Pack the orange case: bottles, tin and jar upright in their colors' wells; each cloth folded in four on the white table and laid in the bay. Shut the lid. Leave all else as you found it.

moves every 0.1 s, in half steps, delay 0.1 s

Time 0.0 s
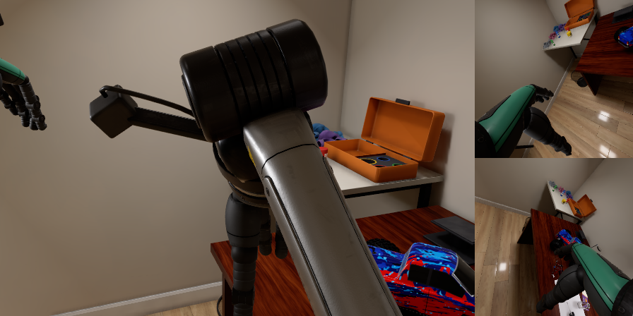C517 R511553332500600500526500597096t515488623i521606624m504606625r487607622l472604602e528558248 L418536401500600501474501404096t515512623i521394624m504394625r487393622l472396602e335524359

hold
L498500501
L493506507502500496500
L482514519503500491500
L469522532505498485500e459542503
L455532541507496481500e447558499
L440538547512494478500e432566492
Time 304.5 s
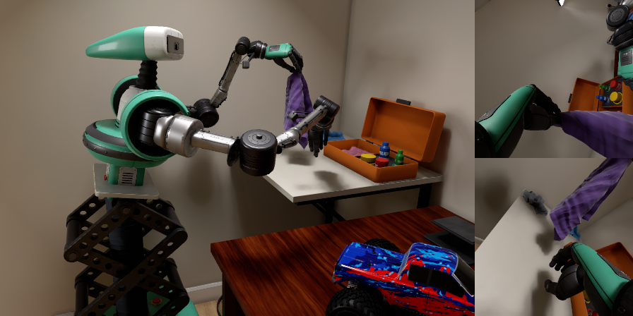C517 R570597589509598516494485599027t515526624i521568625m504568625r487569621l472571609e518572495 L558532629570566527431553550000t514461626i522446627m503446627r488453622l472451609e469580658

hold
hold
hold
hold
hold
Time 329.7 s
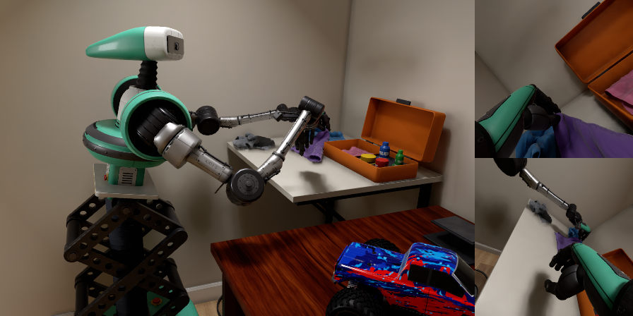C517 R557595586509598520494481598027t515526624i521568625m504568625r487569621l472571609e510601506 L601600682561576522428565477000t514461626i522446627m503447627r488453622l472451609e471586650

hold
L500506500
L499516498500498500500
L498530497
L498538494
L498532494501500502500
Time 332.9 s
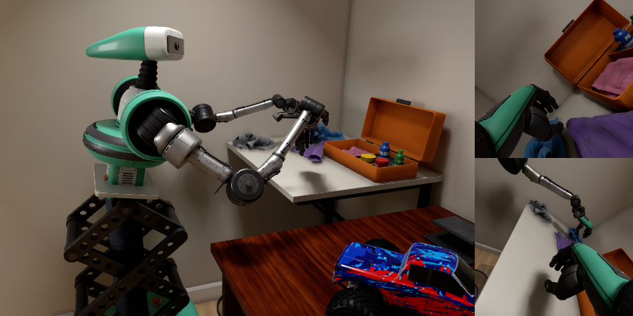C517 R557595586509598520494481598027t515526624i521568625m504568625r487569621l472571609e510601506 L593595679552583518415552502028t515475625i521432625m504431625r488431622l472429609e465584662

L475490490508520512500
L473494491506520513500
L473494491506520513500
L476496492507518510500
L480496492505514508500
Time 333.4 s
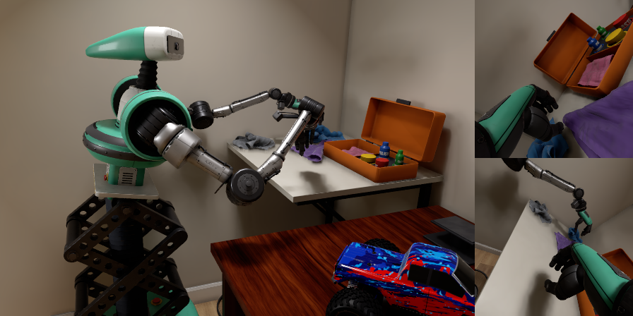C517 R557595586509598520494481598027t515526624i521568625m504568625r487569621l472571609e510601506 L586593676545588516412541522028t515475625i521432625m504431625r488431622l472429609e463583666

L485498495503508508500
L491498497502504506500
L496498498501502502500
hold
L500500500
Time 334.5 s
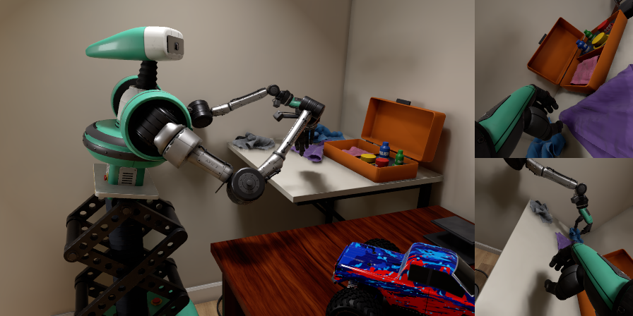C517 R558596588508598519493482598027t515526624i521568625m504568625r487569621l472571609e510600508 L582593675540590516410536525024t515472624i521433625m504433625r488433622l472431609e462583667

R509514547493492500500 L482510502496478512500t500501500i500501500
R512518554492490498500 L479514501494472516500
R512516559493490500500 L477514501494472516500
R512516559493490500500 L477512501494472516500
R512516559492490498500 L477514501492470517500
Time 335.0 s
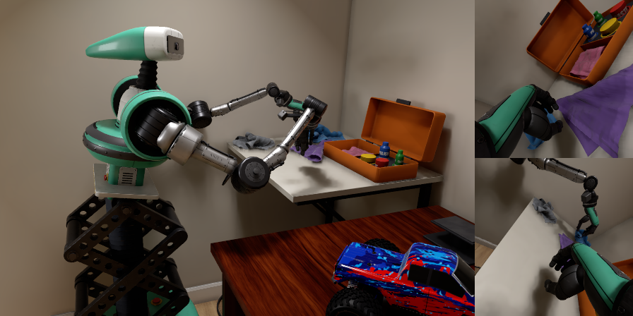C517 R560600600506599513485488598027t515526624i521568625m504568625r487569621l472571609e514596519 L577597676526595519403526504023t515472624i521434625m504434625r488433622l472431609e461583667

R511518560492490498500 L477514498492470517500
R510518558493490500500 L478514500495472518500
R510516556493490500500 L478512500494474516500
R510512548493492500500 L481510500494476513500
R508510538494494499500 L484510501496480512500
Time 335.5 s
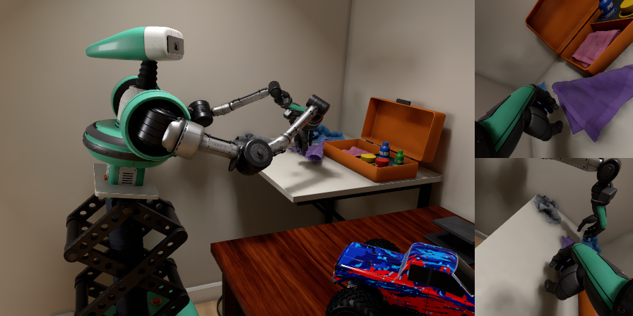C517 R563605616505600506475496597027t515526624i521568625m504568625r487569621l472571609e516586535 L570601676507598516403510477024t515472624i521434625m504434625r488433622l472431609e463583665

R505506526496496498500 L488506500498488508500
R503504515 L493504500499492506500
R501500509500498500500
hold
hold
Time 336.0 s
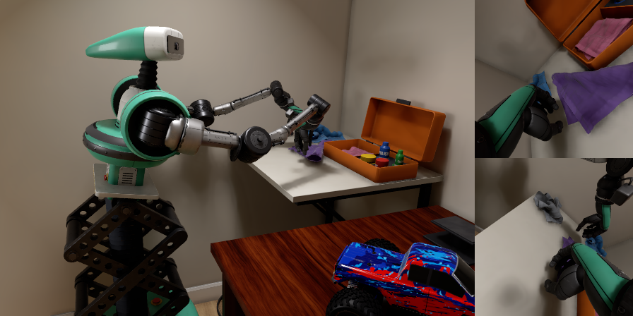C517 R565607623505600502472499596027t515526624i521568625m504568625r487569621l472571609e515580543 L567603676498599514406503465024t515472624i521434625m504434625r488433622l472431609e465582664

hold
R500502500 L503504501
R501508502501500502500 L507510503
R502514506499498503500 L510518508
R503516508498498504500 L511524510
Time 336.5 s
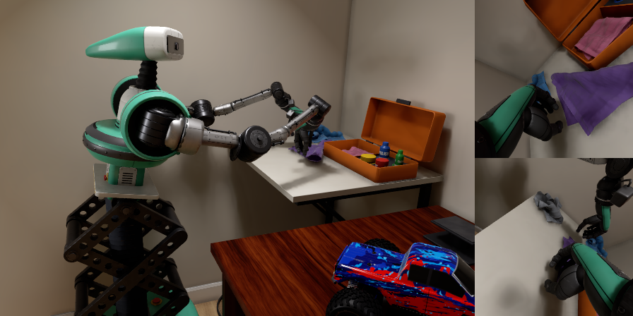C517 R565608623504600502471499596027t515526624i521568625m504568625r487569621l472571609e515580544 L569605677498599514406503466024t515472624i521434625m504434625r488433622l472431609e465582663

R504520509499500506500 L511532510
R505526511501500504500 L511538510
R504524509 L509538506
R503518508 L505532504
R503512505 L501522502
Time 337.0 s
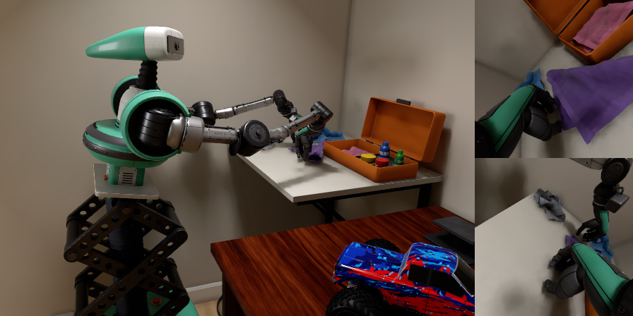C517 R566614626501600502471498596027t515526624i521568625m504568625r487569621l472571609e514577548 L571614679498599514406503466024t515472624i521434625m504434625r488433622l472431609e466583661

R502506503 L500512500
R501502502 L500506500
hold
R500500500
hold
Lt500501500i500499500r500499500l500499500
L500500500
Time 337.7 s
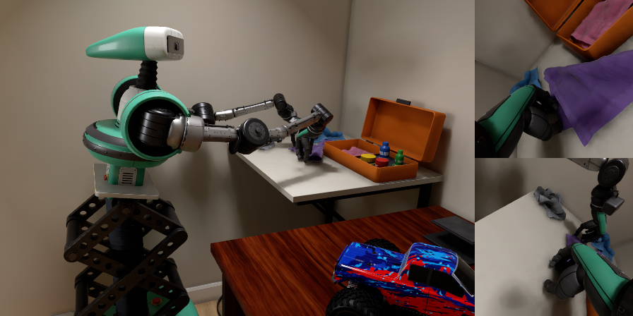C517 R566615626501600502471499596027t515526624i521568625m504568625r487569621l472571609e513576550 L572616679498599514406503466024t515472624i521434625m504434625r488433622l472431609e466584661

L500504500
L500506500
L498506501
L498504501
L498506501
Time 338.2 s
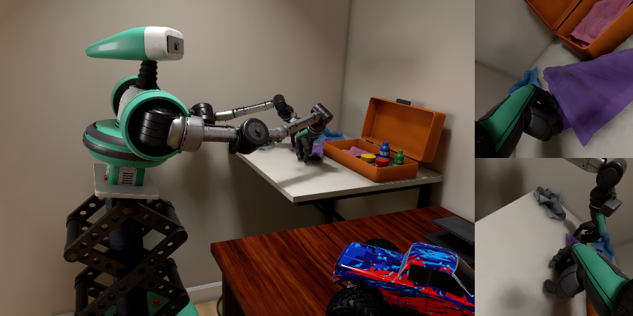C517 R566615626501600502471498596027t515526624i521568625m504568625r487569621l472571609e513576550 L572617679499599514406504466025t515473624i521433625m504434625r488432622l472430609e466585661

hold
L498508501
hold
Li500500501
hold
Lt500500501
hold
Li500499500
Lt500496500i500503500m500502500r500503500l500503500
Lt500493500i500506500m500504501r500506500l500505500
Lm500504500l500505500
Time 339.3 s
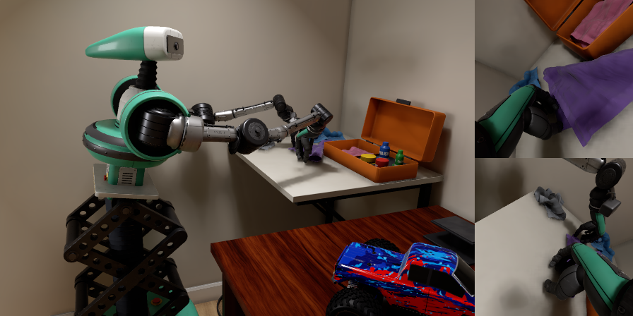C517 R566615626501600502471498596027t515526624i521568625m504568625r487569621l472571609e513576550 L572617679499599515406504466021t515471625i521435626m504435625r488435622l472433609e466585661

Lt500494499i500507499m500505500r500506500l500505500
Lt500494500i500507500m500506500r500506500l500505500
Lt500494500i500506500r500506500l500505500
Li500501500m500505500r500506500l500505500
Lt500494500m500506500r500506500l500505500
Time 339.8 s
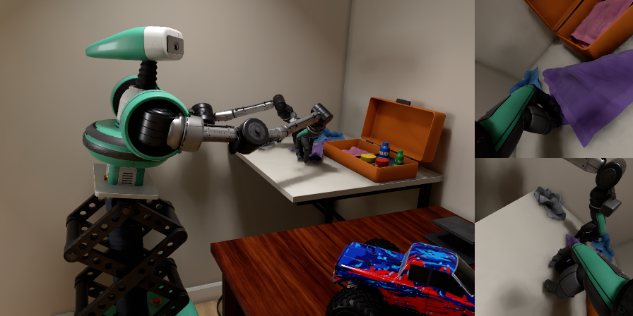C517 R566615626502600502471498596027t515526624i521568625m504568625r487569621l472571609e513576550 L572617679499599515406505466006t515463625i521441626m504442626r488443622l472440609e466585661

Lt500493500m500506500r500506500l500505500
Lt500493500m500506500r500506499l501505500
Lt501493499m500507499r500505499l501505500
Lt501494498i500505499m500506498r500502500l500505500
Lt501489497i500508499m500507497r500502500l500504500
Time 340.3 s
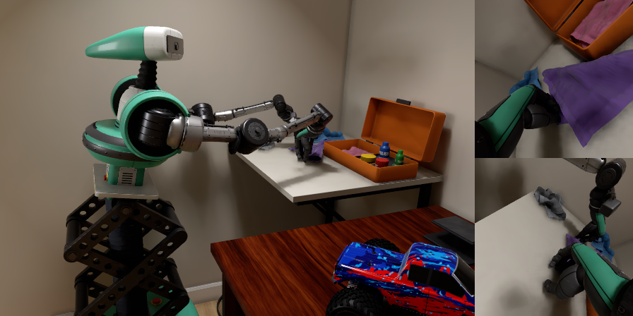C517 R566615626502600502471498596027t515526624i521568625m504568625r487569621l472571609e513576550 L572617679499599515406504466001t515459626i521440626m504446628r487452621l473448609e466585661

Lt501485495i500509498m501507496
Lm501508496
Lt501485495i500508497
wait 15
R500500500501500497500
R501502502502502496500
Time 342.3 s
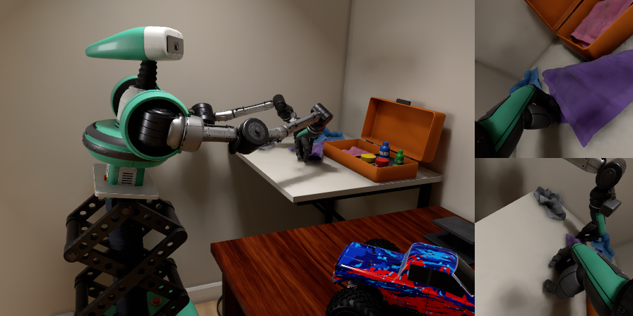C517 R566615626502600502471498596027t515526624i521568625m504568625r487569621l472571609e513577550 L572617680499599515406504466000t515458626i521442626m503446628r487453621l472451609e466585661

R503504501503504493500
R507502503503504493500
R508502505503504491500
R510502505503504491500
R512504504503506491500
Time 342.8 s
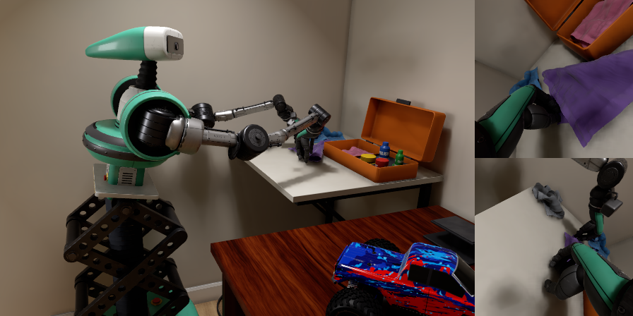C517 R567615627508600505473498596027t515526624i521568625m504568625r487569621l472571609e513581547 L572617680499599515406504466000t515458626i521442626m503446628r487453621l472451609e466585661

R513502506505506490500
R514500507505504490500
R516502506503504491500
R519502507502504492500
R523502509503504493500
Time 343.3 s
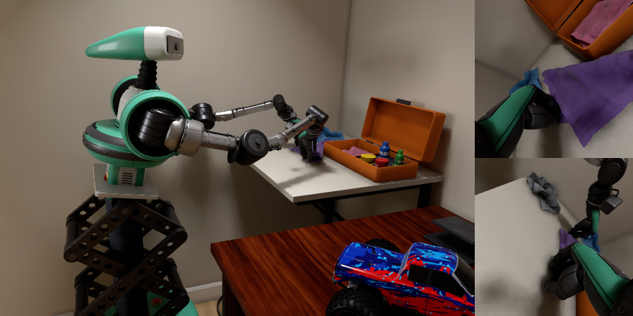C517 R572616629518598508478496598027t515526624i521568625m504568625r487569621l472571609e513583545 L572617679499599515406504466000t515458626i521442626m503446628r487453621l472451609e466585661

R527500511503504493500
R524500511503502493500
R520500508501502494500
R514500507
R510500505501502497500
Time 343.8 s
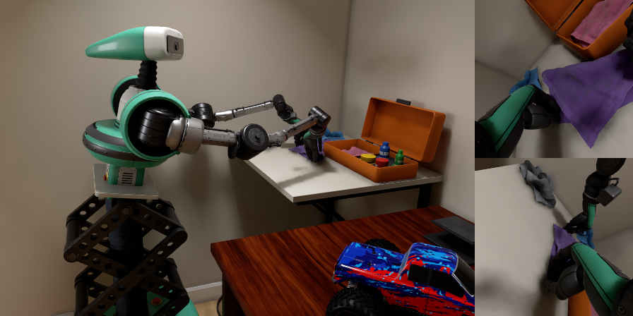C517 R577616631523597509480495598027t515526624i521568625m504568625r487569621l472571609e513579549 L572617679499599515406504466000t515458626i521442626m503446628r487453621l472451609e466585661

hold
hold
hold
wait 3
R503502501
hold
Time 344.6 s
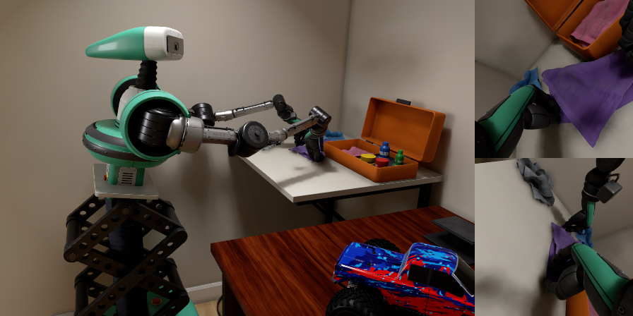C517 R579616632524597509481495598027t515526624i521568625m504568625r487569621l472571609e513578550 L572617679499599515406504466000t515458626i521442626m503446628r487453621l472451609e466585661

hold
hold
R499496503500498500500
R501494504502494499500
R500496507502490496500
R500498507501488494500
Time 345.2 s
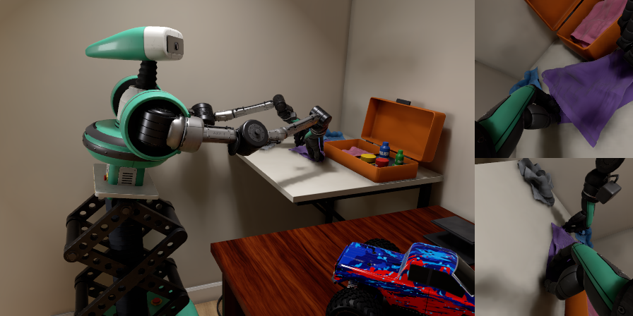C517 R579615632524596511478495597027t515526624i521568625m504568625r487569621l472571609e513576551 L572617679499599515406504466000t515458626i521442626m503446628r487453621l472451609e466585661

R500500507501490497500e500480507
R503504505501494497500
hold
hold
hold
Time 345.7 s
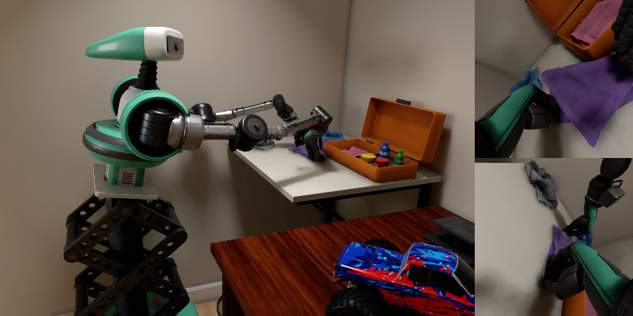C517 R579616634526596513472495596027t515526624i521568625m504568625r487569621l472571609e513574552 L572617679499599515406504466000t515458626i521442626m503446628r487453621l472451609e466585661

hold
R501504502
R501508502
R501508502
R503508501
R503506501
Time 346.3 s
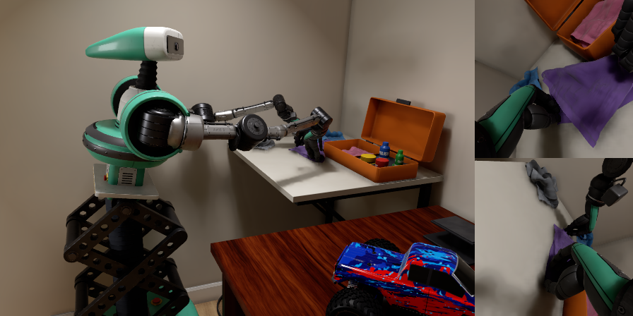C517 R579617634526596513472495596027t515526624i521568625m504568625r487569621l472571609e512573553 L572617679499599515406504466000t515458626i521442626m503446628r487453621l472451609e466585661

R503508501
Ri500501500
R503508501
R503510501
Rt500499501
